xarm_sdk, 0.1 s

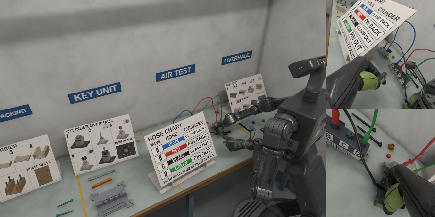R 515 16 10, 0 -1 -100, 95 -33 0, 7, tips 18 31 106, 18 63 107, 7 43 75, -10 40 66, -21 39 59. L 365 140 123, 85 -32 -42, -35 -94 1, 0, tips 30 -57 118, 19 -40 121, 7 -45 62, -10 -43 56, -22 -42 51. Base. Camera -277 1101 1055, 69 -50 -52, -61 -79 -5
right.set_servo_cartesian([515.0, 15.6, 9.7, -179.9, 0.5, 71.0])
right.set_gripper_position(60)
right.move_thumb(17.7, 31.4, 106.0)
right.move_index(18.4, 63.0, 107.4)
right.move_middle(6.6, 43.3, 74.6)
right.move_ring(-10.2, 40.0, 65.8)
right.move_little(-21.2, 38.7, 59.4)
left.set_servo_cartesian([365.1, 140.3, 122.5, 178.9, -65.2, -19.6])
left.set_gripper_position(0)
left.move_thumb(30.0, -56.7, 118.5)
left.move_index(18.7, -39.9, 120.9)
left.move_middle(6.6, -44.8, 62.4)
left.move_ring(-9.8, -42.7, 56.4)
left.move_little(-21.9, -41.6, 51.3)
base.move(0.0, 0.0, 0.0)

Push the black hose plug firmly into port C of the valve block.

right.set_servo_cartesian([516.2, 16.0, 14.3, -180.0, 0.4, 70.9])
right.set_gripper_position(61)
right.move_thumb(17.7, 31.3, 106.0)
right.move_index(18.4, 62.9, 107.5)
right.move_middle(6.6, 43.3, 74.7)
right.move_ring(-10.3, 39.9, 65.4)
right.move_little(-21.3, 38.8, 58.5)
left.set_servo_cartesian([365.1, 140.3, 122.5, 178.9, -65.3, -19.6])
left.move_thumb(21.6, -81.2, 102.8)
left.move_index(25.2, -13.2, 101.2)
left.move_middle(6.6, -44.8, 62.3)
left.move_ring(-9.9, -42.4, 56.7)
left.move_little(-21.6, -41.5, 51.6)
